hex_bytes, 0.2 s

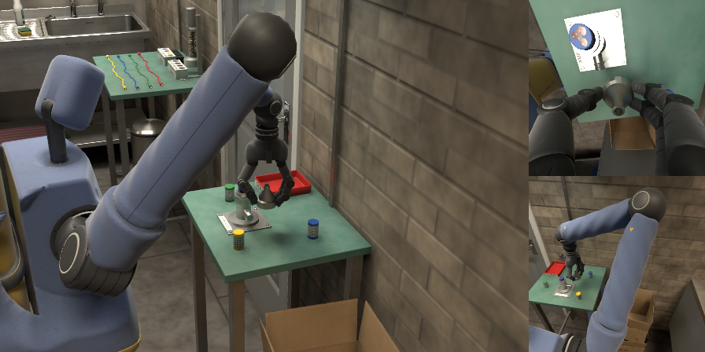R 11 791 1508, 0 100 -1, 99 0 14, 41, tips 0 -32 176, 15 32 177, -15 31 177. Camera 1789, 0 43 90, 100 -1 0

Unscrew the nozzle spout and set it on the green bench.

71B8AA8FB7E17FB9D2D3A800800800800800800800800800
